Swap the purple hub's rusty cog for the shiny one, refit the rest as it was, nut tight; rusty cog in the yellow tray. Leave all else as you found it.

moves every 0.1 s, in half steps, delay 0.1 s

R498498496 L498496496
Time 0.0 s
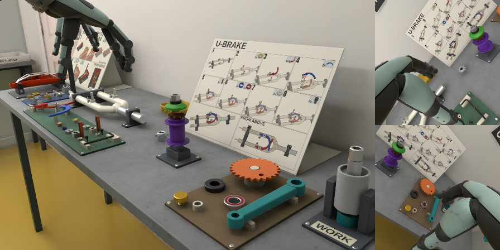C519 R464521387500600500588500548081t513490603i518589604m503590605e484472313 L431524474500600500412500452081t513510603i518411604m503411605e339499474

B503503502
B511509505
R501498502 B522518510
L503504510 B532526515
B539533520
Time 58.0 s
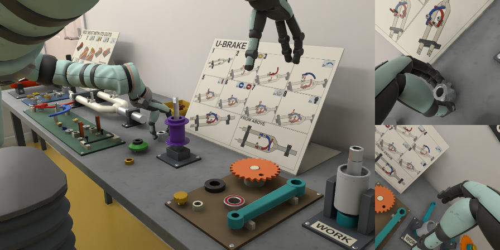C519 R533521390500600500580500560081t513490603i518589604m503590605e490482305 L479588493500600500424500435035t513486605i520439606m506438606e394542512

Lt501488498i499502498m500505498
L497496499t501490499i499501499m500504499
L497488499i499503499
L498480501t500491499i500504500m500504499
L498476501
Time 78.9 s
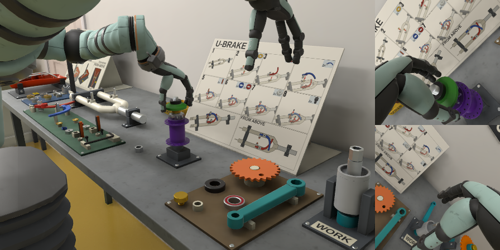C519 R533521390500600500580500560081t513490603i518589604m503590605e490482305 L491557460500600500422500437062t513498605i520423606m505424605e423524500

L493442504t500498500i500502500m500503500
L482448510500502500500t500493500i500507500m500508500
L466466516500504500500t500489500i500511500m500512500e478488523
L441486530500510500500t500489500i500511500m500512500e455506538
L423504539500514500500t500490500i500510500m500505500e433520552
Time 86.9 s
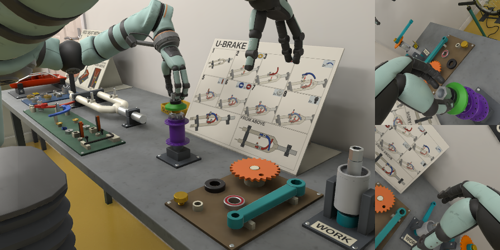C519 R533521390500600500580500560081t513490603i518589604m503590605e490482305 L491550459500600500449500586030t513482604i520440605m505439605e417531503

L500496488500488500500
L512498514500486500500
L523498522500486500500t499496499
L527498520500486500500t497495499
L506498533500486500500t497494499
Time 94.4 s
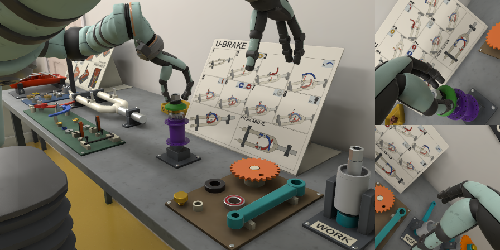C519 R533521390500600500580500560081t513490603i518589604m503590605e490482305 L493551456500600500411500455030t513482605i520440605m505439605e423522500

L495498532
L480498531
L486498533
L480498527t497496499
L457498505t497494499
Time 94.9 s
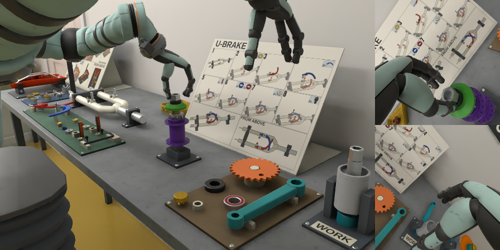C519 R532521390500600500580500560081t513490603i518589604m503590605e490482305 L493551464500600499411500455034t514486605i520440605m505439605e419524504

L460498485t499497500
L493496470
L516496457t501501500
L516496450
L520496471e526506472
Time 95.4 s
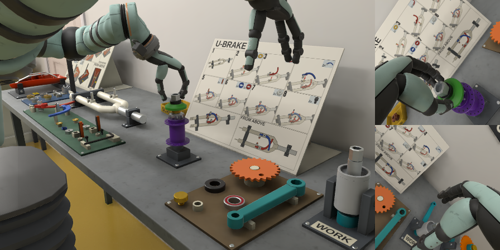C519 R533521390500600500580500560081t513490603i518589604m503590605e490482305 L490551458500600500411500455031t512482605i520439605m505437606e420523503

L533498507
L524498532
L495498532
L480498529
L486496533t498498500
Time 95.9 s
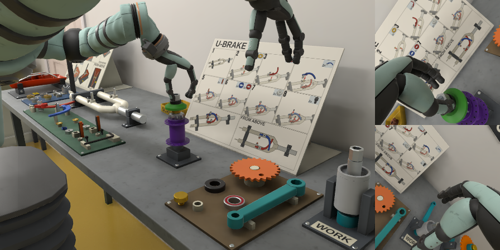C519 R533521390500600500580500560081t513490603i518589604m503590605e490482305 L494551461500600499411500455032t515484605i520440605m505439605e421524501

L480496527t497496500
L457498505t497494500
L460498485t499497500
L493496470t500499500
L517496459t501501500
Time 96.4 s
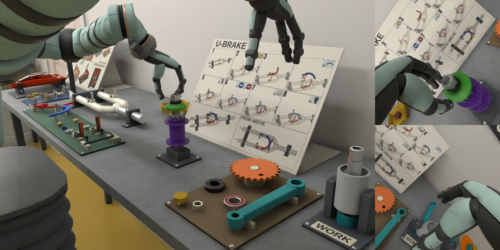C519 R533521390500600500580500560081t513490603i518589604m503590605e490482305 L488551463500600500411500455030t512481605i520438605m505439605e416524506

L516498450
L520498469
L533496507
L524496532
L495498532
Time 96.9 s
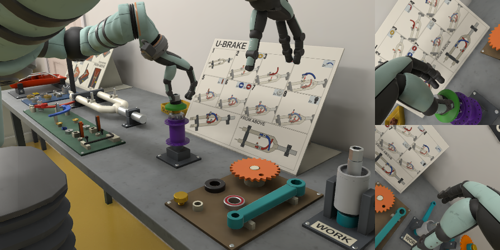C519 R533521390500600500580500560081t513490603i518589604m503590605e490482305 L495551457500600500411499455030t513482605i520440605m505439605e423523500

L480498531
L486496533
L479498525t496496499
L457498505t497494499
L460498485t499497499e490504507
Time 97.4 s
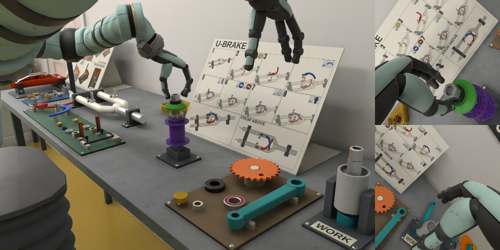C519 R533521390500600500580500560081t513490603i518589604m503590605e490482305 L491551464500600499411500455031t513483605i520440605m505439605e418524505

L493496470e516504484
L517496459t501501500
L516496450
L520496469
L533498507
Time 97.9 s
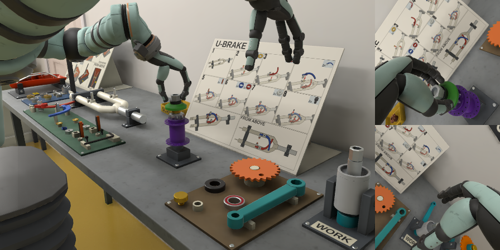C519 R533521390500600500580500560081t513490603i518589604m503590605e490482305 L491551456500600500411500455031t513482604i520439605m505437606e421523501

L526496531
L497498531
L480498531
L484498534
L491498521t495497500
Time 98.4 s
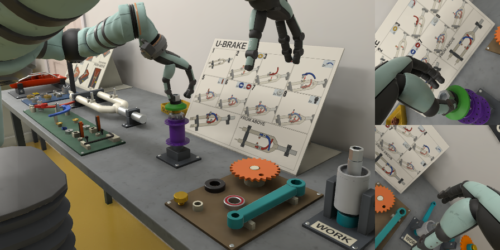C519 R533521390500600500580500560081t513490603i518589604m503590605e490482305 L493551462500600499411500455034t518486605i520440605m505439605e420524502

L488496491t492494500
L488498477t494492499
Lt498496500
L496496493t501500500
hold
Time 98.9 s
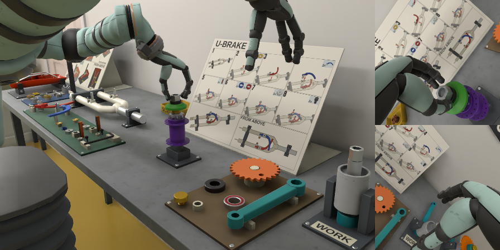C519 R533521390500600500580500560081t513490603i518589604m503590605e490482306 L492552461500600500411500455029t511481604i520440605m505439605e420524503

Lt502501500
hold
hold
L496498502500494500500
L496496500500484500500
L497496499500470500500
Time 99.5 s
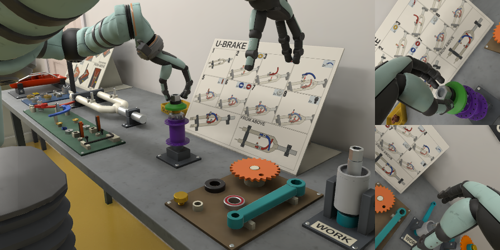C519 R533521390500600500580500560081t513490603i518589604m503590605e490482305 L492552460500600500412500453030t513482605i520440605m505439605e420523503

L497496499502458499500
L497498499502452499500
L497498499500454500500t500498500i500502500m500502500
L496496502500466500500t500493498i500503499m500503499
L496496502500478500500t500498500i500501500m500502500e510488490
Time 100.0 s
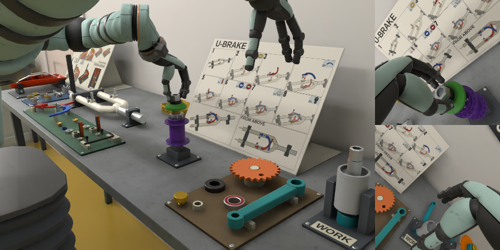C519 R533521390500600500580500560081t513490603i518589604m503590605e490482305 L492552460500600500435500424029t513482605i520440605m505440605e426515498

hold
Lt500502501
hold
Lt500495500i500505500m500505500
hold
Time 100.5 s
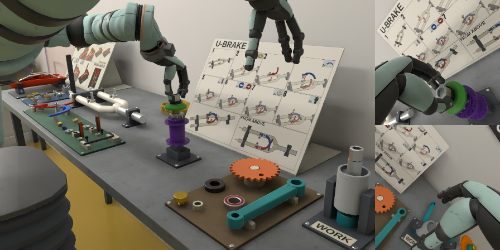C519 R533521390500600500580500560081t513490603i518589604m503590605e490482305 L492552460500600500442500418026t513480605i520441605m505442605e428513497

Lt500495500i500505500m500505500
Lt500501500i500505500m500505500
L498496501500498500500t500501500i500505500m500500499
Lt501492498i499502499m500503498
Lt502481494i499505498m500507497
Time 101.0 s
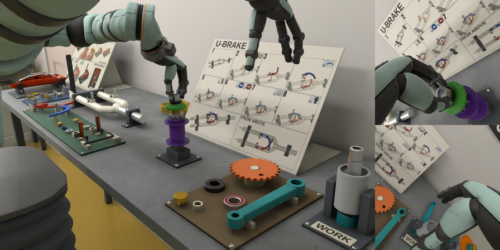C519 R533521390500600500580500560081t513490603i518589604m503590605e490482305 L492551461500600500443500418019t512478605i520448606m505446605e428513497

Lt502477493i499507497m500509497
L496498500500506500500t502480493
L496498500500516500500
L496496502499532498500t502480493i498508497m499510496
L496498502499552498500
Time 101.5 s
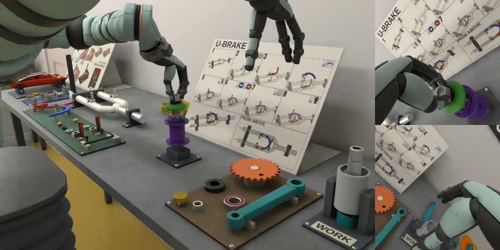C519 R533521390500600500580500560081t513490603i518589604m503590605e490482305 L492552460500600500436500423014t513474604i520448605m506447605e427514497

L496498502500570500500t501478491i498509497m499511495
L498498501500584500500t500475490i498510497m500511495
L498498501500592500500t498475489i498511496m500511495
L498496501499594498500
L498498501499596498500t494476490
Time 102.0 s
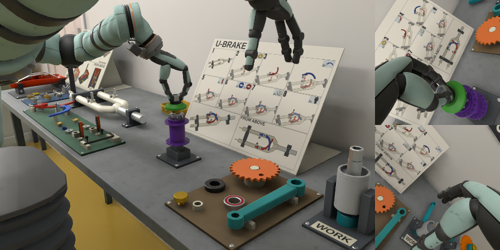C519 R533521390500600500580500560081t513490603i518589604m503590605e490482305 L491552460499600500401499486012t519473604i519449605m505448605e417528504

L498498501499596498500e481526503
L498496501500590500500t491476490
L498496501500580500500
L497496499497562499500t487477490
L497496499497542499500
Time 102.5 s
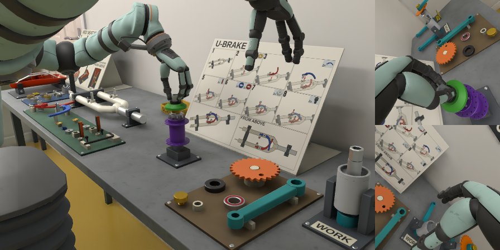C519 R533521390500600500580500560081t513490603i518589604m503590605e490482305 L492552460500600500421500561009t524471603i519448605m504450604e412533506

L497496499500524500500t483478490
hold
hold
hold
Lt491489496i500506498m500505498
Lt500499500i500501500m500501500
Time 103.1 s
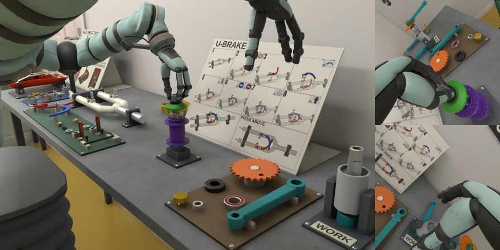C519 R533521390500600500580500560081t513490603i518589604m503590605e490482305 L492552460501600500431500572010t523471604i519448605m504450604e414533505

Lt500501500i500499500m500499500
Lt500501500i500498500m500498500
Lt499502500i500498500m500497500
L496496500500502500500t498502500i500497500m500496500
Lt494510500i500491500m500491500
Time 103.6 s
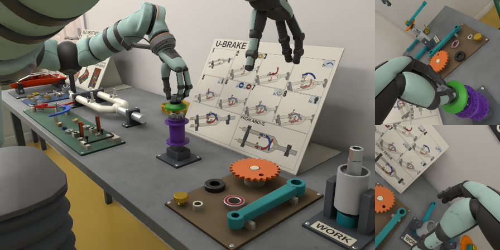C519 R533521390500600500580500560081t513490603i518589604m503590605e490482305 L492552460500600500431500572014t525474604i519446605m504448604e414532505

Lt491513500m501490500
Lt491510500i501494500
Lt494504500
hold
Lt498499500m501499500
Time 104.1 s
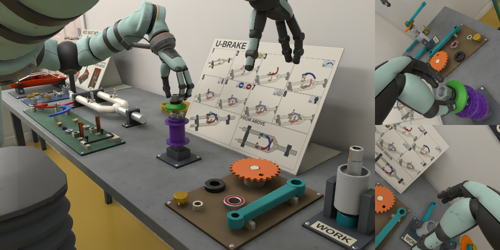C519 R533521390500600500580500560081t513490603i518589604m503590605e490482305 L492551460500600500432500573036t515486604i520437605m505437604e414532505

hold
hold
L498494501
L498486501
L496470500
L494452501e510478501
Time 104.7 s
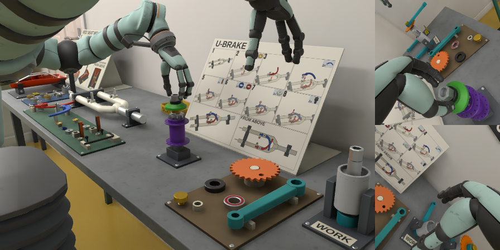C519 R533521390500600500580500560081t513490603i518589604m503590605e490482305 L492550460500600500432500573036t513485604i520437605m506436605e414532505

L487442500
L476442502
L466444505
L457452505
L459464504
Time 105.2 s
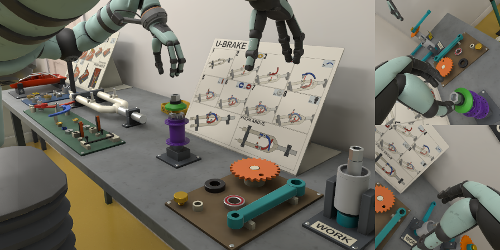C519 R533521390500600500580500560081t513490603i518589604m503590605e490482305 L486535461501600500431500573036t513485604i520437605m506436605e414524508

L470476503
L482486501
hold
hold
hold
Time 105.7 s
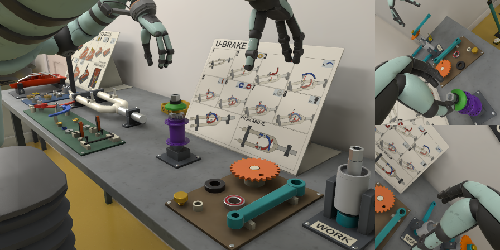C519 R533521390500600500580500560081t513490603i518589604m503590605e490482305 L481531461500600500431500573036t513485604i520437605m506436605e410520512

L496496500
hold
hold
hold
hold
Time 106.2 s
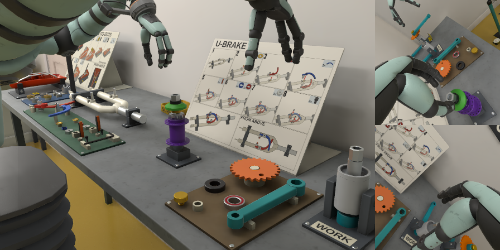C519 R533521390500600500580500560081t513490603i518589604m503590605e490482305 L481531461500600500432500573036t513485604i520437605m506436605e410520512

hold
hold
hold
hold
hold
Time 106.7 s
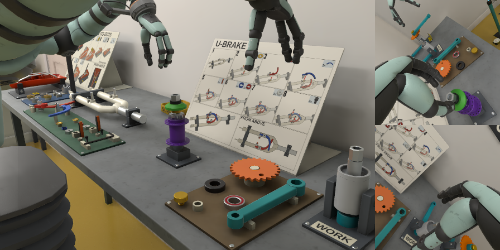C519 R533521390500600500580500560081t513490603i518589604m503590605e490482305 L481531461500600500432500573036t513485604i520437605m506436605e410520512

done
